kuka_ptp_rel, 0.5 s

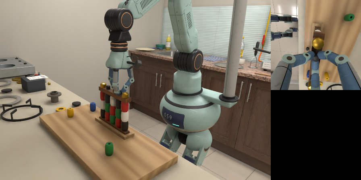R joints -4 13 101 0 59 29, 448 36 199, -2 0 -100, 91 -41 -2, 8, tips 0 -12 145, 10 7 145, -11 5 145. Torso joints 280. Base. Camera 909 625 450, -64 -70 -31, -74 67 4

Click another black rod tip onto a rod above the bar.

PTP_REL {A1 0.03, A2 -0.98, A3 -0.20, A4 0.07, A5 0.71, A6 -0.11}
GRIP(11.2)
SET_thumb({thumb_x 0.0, thumb_y -2.5, thumb_z 1.7})
SET_index({index_x 3.0, index_y 1.6, index_z 3.1})
SET_middle({middle_x -1.9, middle_y 0.1, middle_z 1.9})
